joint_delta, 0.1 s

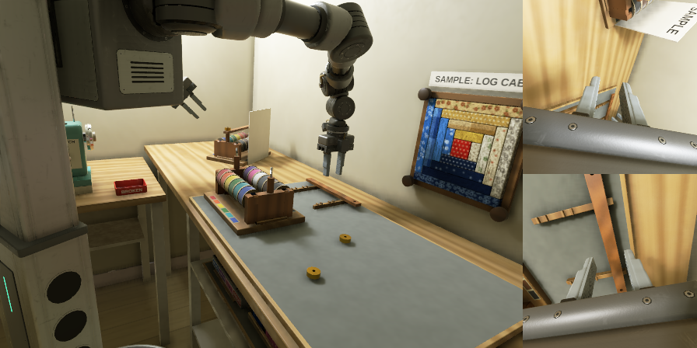R joints 90 24 -125 62 -58 15 -110, 627 -323 899, 0 0 -100, 88 -47 0, 42. L joints 82 48 -92 131 -52 -42 37, 525 174 1048, 61 -36 -71, 62 -34 71, 30. Torso joints 827. Base. Camera -342 -692 1206, 79 53 -31, 57 -82 4

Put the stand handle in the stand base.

R470489494467521500490500 L500500500499500501499500 B500500500
